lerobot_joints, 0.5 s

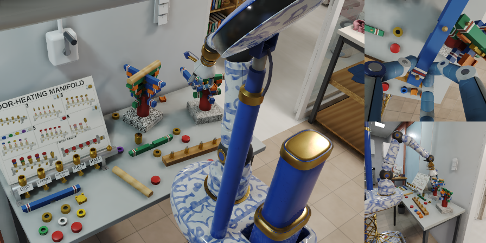R joints 10 10 -21 114 11 41 64, 464 -203 985, 27 -8 -96, -20 -98 3, 10, tips 0 -20 145, 5 8 142, -5 8 143. Torso joints 490. Base. Camera -528 791 1964, 56 -52 -64, -62 -78 9
{"j1.pos": 9.5, "j2.pos": 10.5, "j3.pos": -21.0, "j4.pos": 114.0, "j5.pos": 11.3, "j6.pos": 40.7, "j7.pos": 64.0, "grip.pos": 7, "thumb_x.pos": 0.0, "thumb_y.pos": -20.0, "thumb_z.pos": 145.1, "index_x.pos": 5.0, "index_y.pos": 7.8, "index_z.pos": 142.0, "middle_x.pos": -4.8, "middle_y.pos": 7.7, "middle_z.pos": 142.6, "t1.pos": 489.6, "forward.pos": 0.0, "left.pos": 0.0, "turn_left.pos": 0.0}

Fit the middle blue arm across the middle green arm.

{"j1.pos": 17.8, "j2.pos": 17.5, "j3.pos": -24.5, "j4.pos": 102.2, "j5.pos": 15.1, "j6.pos": 46.3, "j7.pos": 57.8, "grip.pos": 18, "thumb_x.pos": 0.0, "thumb_y.pos": 11.8, "thumb_z.pos": 124.6, "index_x.pos": -21.5, "index_y.pos": -12.5, "index_z.pos": 114.4, "middle_x.pos": 22.6, "middle_y.pos": -13.5, "middle_z.pos": 114.0, "t1.pos": 489.6, "forward.pos": 0.0, "left.pos": 0.0, "turn_left.pos": 0.0}
